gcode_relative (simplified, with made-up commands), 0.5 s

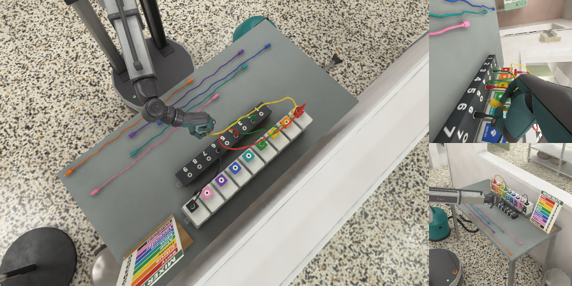R 793 -98 120, 71 4 -70, 7 99 12, 0, tips 18 35 105, 19 57 103, 7 33 70, -8 29 64, -17 31 56. Base. Camera 1008 -258 948, -20 18 -96, 61 79 2

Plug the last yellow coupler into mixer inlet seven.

G91 G1 X66.1 Y-35.8 Z-30.1 A-5.7 B-5.9 C5.0 S0.0
M100 (thumb) 0.8 1.0 -1.0
M100 (index) 1.0 -1.9 -1.9
